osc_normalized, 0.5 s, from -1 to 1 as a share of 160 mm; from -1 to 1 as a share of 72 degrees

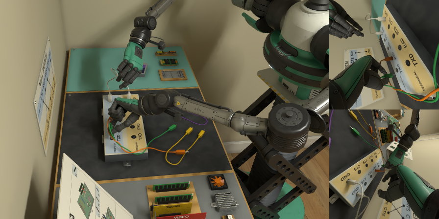R 583 -211 961, 64 -3 -77, 4 100 0, 15, tips 16 26 124, 15 68 126, 7 43 74, -10 40 66, -21 39 59. L 657 -47 906, 74 10 -67, -10 99 5, 0, tips 15 -35 124, 16 -56 125, 6 -45 63, -10 -43 56, -22 -42 51. Base. Camera 842 734 1629, -33 -71 -63, -93 37 7

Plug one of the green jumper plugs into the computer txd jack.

[0.000, 0.000, 0.000, 0.000, 0.000, 0.000, 0.69, 0.000, 0.000, 0.000, 0.000, 0.000, 0.000, 0.000, 0.000, 0.000, 0.000, 0.000, 0.000, 0.000, 0.000, 0.000, -0.009, -0.027, -0.003, -0.042, 0.009, 0.041, 1.00, 0.000, 0.000, 0.000, 0.000, 0.000, 0.000, 0.000, 0.000, 0.000, 0.000, 0.000, 0.000, 0.000, 0.000, 0.000, 0.000, 0.000, 0.000]
